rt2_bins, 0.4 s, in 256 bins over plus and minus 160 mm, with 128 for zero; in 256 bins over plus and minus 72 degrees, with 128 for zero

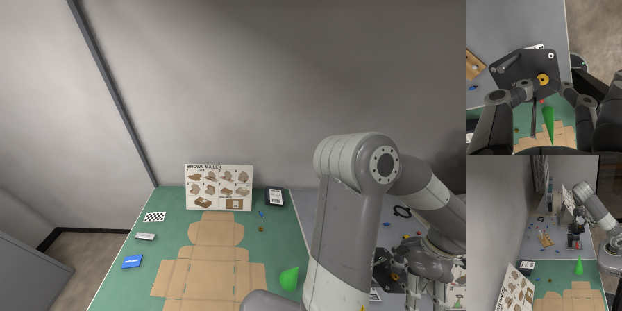R 343 -320 252, -7 -5 -100, -100 2 7, 14, tips 0 -20 176, 30 122 160, 0 18 178, -30 121 160. Base. Camera 21 180 903, 75 22 -62, 28 -96 0

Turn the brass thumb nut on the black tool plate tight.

0 129 127 128 144 128 213 229 128 128 128 128 128 128 128 128 128 128 127 128 128 128 128
